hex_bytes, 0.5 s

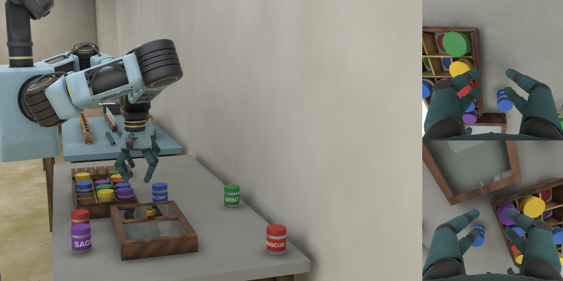R -214 393 1500, 0 100 1, -100 0 6, 42, tips 19 -29 131, 19 29 131, -19 29 131, -19 -29 131. L -226 393 1679, -1 100 1, 96 0 27, 43, tips 19 29 131, 19 -30 131, -19 -30 130, -19 29 131. Base. Camera 502, 0 19 98, 100 1 0

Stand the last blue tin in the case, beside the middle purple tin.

B9F35D8007FB7F59D59F28008008008008008008008008008008008003EF9659158008008009D5800800800800800800800800800800800800800800800
